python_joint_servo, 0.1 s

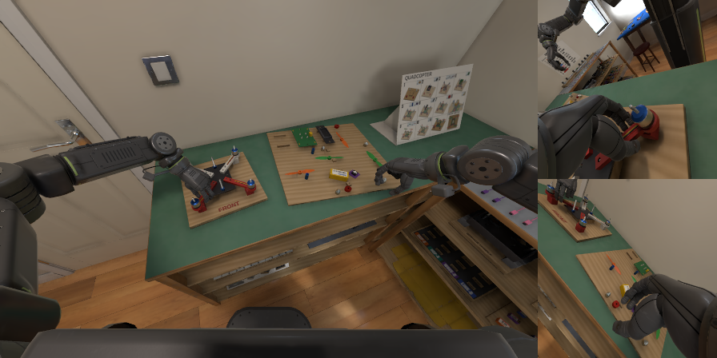R joints 120 92 -121 125 86 -52 5, 431 -323 173, 0 0 -100, 87 50 0, 27, tips 13 19 105, 20 59 105, 5 59 105, -8 34 55, -18 32 50. L joints 85 52 -106 83 130 -70 -95, 475 227 55, -3 0 -100, 39 92 -2, 22, tips 12 -23 104, 20 -57 105, 5 -57 104, -8 -36 47, -18 -35 43. Torso joints 757. Base. Head 0 50. Camera 130 0 563, 64 0 -77, 0 -100 0
right.servo_j([2.092, 1.601, -2.109, 2.179, 1.501, -0.916, 0.079])
right.gripper.move(0.027)
right.move_thumb(0.013, 0.019, 0.105)
right.move_index(0.020, 0.059, 0.105)
right.move_middle(0.005, 0.059, 0.105)
right.move_ring(-0.008, 0.034, 0.055)
right.move_little(-0.018, 0.032, 0.050)
left.servo_j([1.489, 0.902, -1.858, 1.454, 2.268, -1.213, -1.652])
left.gripper.move(0.022)
left.move_thumb(0.012, -0.023, 0.104)
left.move_index(0.020, -0.057, 0.105)
left.move_middle(0.005, -0.057, 0.104)
left.move_ring(-0.008, -0.036, 0.047)
left.move_little(-0.018, -0.035, 0.043)
torso.move(0.757)
base.move(0.000, 0.000, 0.000)
head.move(0.002, 0.871)

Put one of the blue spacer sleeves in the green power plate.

right.move_middle(0.005, 0.059, 0.106)
left.gripper.move(0.026)
left.move_thumb(0.012, -0.020, 0.104)
left.move_index(0.020, -0.058, 0.105)
left.move_middle(0.005, -0.059, 0.104)
left.move_ring(-0.008, -0.034, 0.052)
left.move_little(-0.018, -0.034, 0.046)
